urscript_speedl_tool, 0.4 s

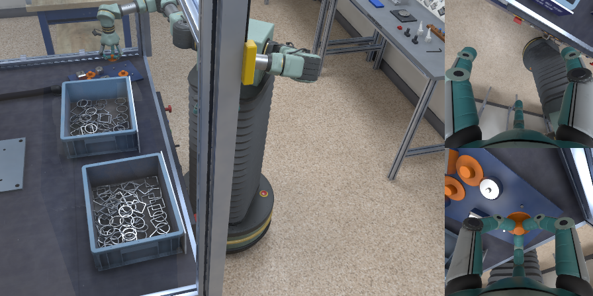R -495 1275 1998, 0 100 0, 82 0 57, 15, tips 0 -15 131, 13 7 131, -14 8 131. L 32 985 1206, 0 100 0, -93 0 36, 142, tips 0 82 147, 71 -41 147, -71 -41 147. Base. Camera 1363, 3 68 73, 100 -5 0

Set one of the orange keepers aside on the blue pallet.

speedl(in_tool([0.045, 0.057, 0.008, 0.00, 0.00, 0.00]), a=5) # right
rq_move(255) # right
set_thumb([0.000, 0.000, 0.000]) # right
set_index([0.000, 0.000, 0.000]) # right
set_middle([0.000, 0.000, 0.000]) # right
speedl(in_tool([0.000, 0.000, 0.000, 0.00, 0.00, 0.00]), a=5) # left
rq_move(0) # left
set_thumb([0.000, 0.000, 0.000]) # left
set_index([0.000, 0.000, 0.000]) # left
set_middle([0.000, 0.000, 0.000]) # left
set_base([0.000, 0.000, 0.000])
